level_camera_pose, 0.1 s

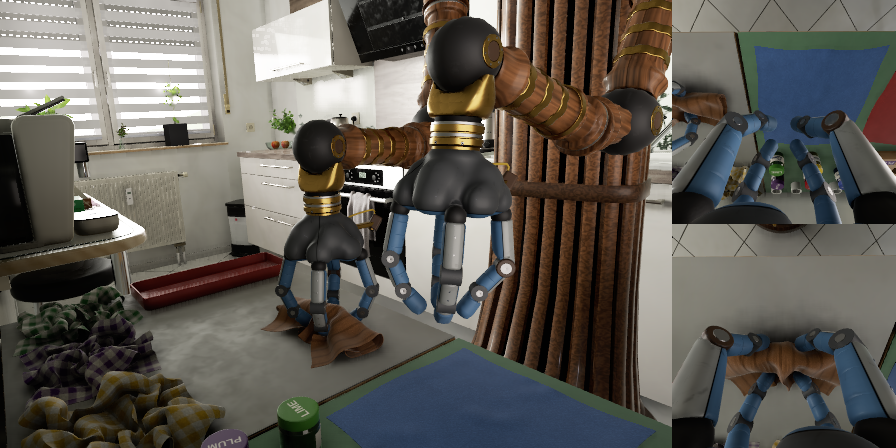R -29 318 713, 0 100 0, -15 0 -99, 57, tips 0 -41 177, 36 -2 176, -2 36 175, -37 4 176. L 115 216 515, -11 99 -8, 98 10 -15, 34, tips 0 27 179, 27 0 179, 0 -27 179, -26 0 179. Base. Camera 1100, -1 22 98, 100 5 0
R493579428500600500485500401057t500500500i500500500m500500500r500500500 L529554379489599492598510485034t500500500i500500500m500500500r500500500 B500500500

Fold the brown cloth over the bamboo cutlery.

R493580428500600500485500401042t500506498i492502497m502493498r507497498 Li501500500
